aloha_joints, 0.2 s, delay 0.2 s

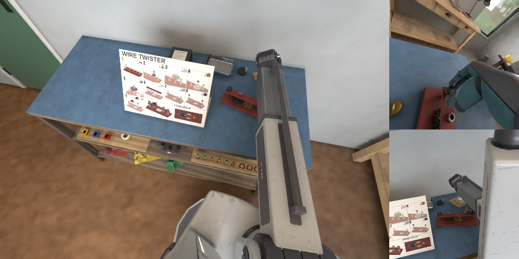R joints -26 83 207 -26 -110 133, 636 194 921, -1 0 -100, -34 -94 0, 22, tips 15 29 122, 24 66 123, 6 65 123, -9 31 78, -19 32 71. Torso joints 703. Base. Head 34 63. Camera 6 208 1663, 37 26 -89, 57 -82 0
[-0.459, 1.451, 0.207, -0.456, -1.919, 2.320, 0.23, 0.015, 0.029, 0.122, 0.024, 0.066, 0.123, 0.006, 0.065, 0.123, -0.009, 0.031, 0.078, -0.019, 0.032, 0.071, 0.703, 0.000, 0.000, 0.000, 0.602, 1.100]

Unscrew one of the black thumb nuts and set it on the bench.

[-0.491, 1.443, 0.163, -0.589, -1.703, 1.955, 0.05, 0.016, 0.038, 0.120, 0.023, 0.061, 0.122, 0.006, 0.060, 0.122, -0.009, 0.030, 0.073, -0.016, 0.032, 0.065, 0.703, 0.000, 0.000, 0.000, 0.601, 1.100]
